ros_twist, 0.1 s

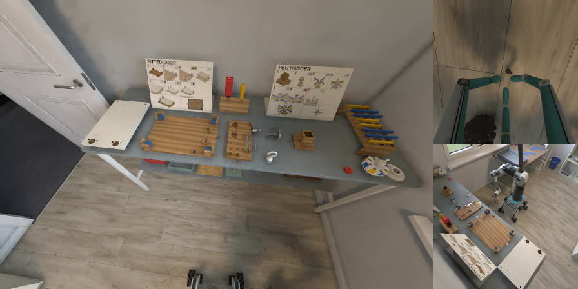R 142 -363 57, 0 0 -100, -91 43 0, 26, tips 0 -19 200, 16 10 200, -17 10 200. Base. Camera 428 -4 1541, 57 4 -82, 6 -100 -1

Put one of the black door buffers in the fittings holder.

twist: {linear: {x: 0.011, y: -0.010, z: -0.001}, angular: {x: 0.00, y: 0.00, z: 0.00}}
gripper: {position: 0.026}
thumb: {thumb_x: 0.000, thumb_y: 0.000, thumb_z: 0.000}
index: {index_x: 0.000, index_y: 0.000, index_z: 0.000}
middle: {middle_x: 0.000, middle_y: 0.000, middle_z: 0.000}
cmd_vel: {linear: {x: 0.000, y: 0.000}, angular: {z: 0.00}}
